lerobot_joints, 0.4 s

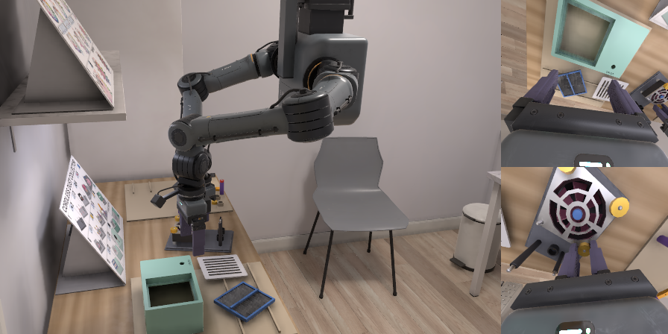R joints 72 13 -108 95 -69 -19 -39, 370 -32 893, 0 0 -100, 50 -87 0, 23. L joints 93 61 -107 103 -76 -2 -39, 455 370 1038, 0 0 -100, 17 -98 0, 94. Torso joints 633. Base. Camera 582 1425 1653, -24 -90 -36, -97 24 2
{"right_j1.pos": 72.1, "right_j2.pos": 13.5, "right_j3.pos": -108.5, "right_j4.pos": 94.8, "right_j5.pos": -68.8, "right_j6.pos": -19.0, "right_j7.pos": -39.2, "right_grip.pos": 24, "left_j1.pos": 92.8, "left_j2.pos": 61.3, "left_j3.pos": -106.7, "left_j4.pos": 102.6, "left_j5.pos": -75.6, "left_j6.pos": -1.9, "left_j7.pos": -39.2, "left_grip.pos": 100, "t1.pos": 632.7, "forward.pos": 0.0, "left.pos": 0.0, "turn_left.pos": 0.0}

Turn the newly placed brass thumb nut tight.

{"right_j1.pos": 69.6, "right_j2.pos": 14.3, "right_j3.pos": -104.6, "right_j4.pos": 94.4, "right_j5.pos": -71.6, "right_j6.pos": -21.0, "right_j7.pos": 10.4, "right_grip.pos": 18, "left_j1.pos": 92.9, "left_j2.pos": 61.3, "left_j3.pos": -106.7, "left_j4.pos": 102.5, "left_j5.pos": -75.7, "left_j6.pos": -1.9, "left_j7.pos": -39.2, "left_grip.pos": 100, "t1.pos": 632.3, "forward.pos": -0.1, "left.pos": 0.2, "turn_left.pos": 0.0}
